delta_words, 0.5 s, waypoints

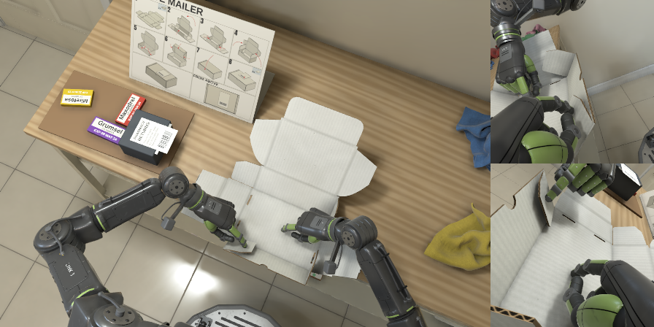R 166 1246 278, 0 100 -5, -85 3 53, 0, tips 33 78 95, 29 110 121, 5 40 64, -10 38 58, -22 38 54. L -60 1224 278, 11 95 -30, -96 18 23, 0, tips 32 -78 95, 29 -110 121, 5 -40 64, -10 -37 59, -22 -37 55. Base. Camera 2058, 0 93 37, 100 0 0

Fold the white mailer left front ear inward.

R right 2 down 6 near 1 tipnear 1 tipright 2i498495503m500500500r500500501l500500500 L left 45 up 51 away 18 tipaway 5 ccw 1 tipright 1t500500501i500501500m500500500r500500500l500500500 B500500500
